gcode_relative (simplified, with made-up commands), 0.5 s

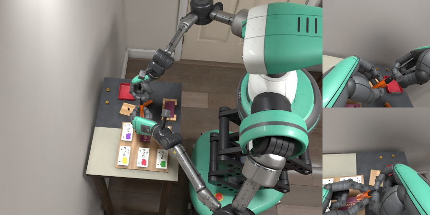R 500 -28 846, -12 45 -88, 85 -41 -32, 0, tips 18 36 106, 21 53 108, 6 44 71, -10 40 63, -21 39 57. L 497 1 821, 15 -87 -46, -98 -17 0, 10, tips 15 -32 126, 24 -57 126, 6 -57 126, -10 -43 57, -21 -39 54. Base. Camera 381 687 1988, 3 -52 -85, -99 -11 4

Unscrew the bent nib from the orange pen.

T1 G91 G1 X3.5 Y-0.1 Z0.1 A-3.5 B-23.5 C46.4 S0.5
T1 M100 (thumb) 0.6 1.2 -0.2
T1 M100 (middle) 0.0 0.0 -4.0
T1 M100 (ring) 0.1 0.0 -4.5
T1 M100 (little) -0.5 0.5 -2.2
T2 G91 G1 X0.0 Y0.0 Z0.0 A0.0 B0.0 C0.0 S0.0
